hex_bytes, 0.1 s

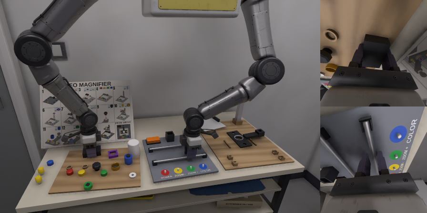R 138 540 705, 0 100 0, 23 0 -97, 21. L -310 560 744, 0 100 0, -26 0 97, 46. Base. Camera 584, 0 41 91, 100 -1 0

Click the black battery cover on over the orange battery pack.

8717937967FD80476FC68800800800800800800994800800800
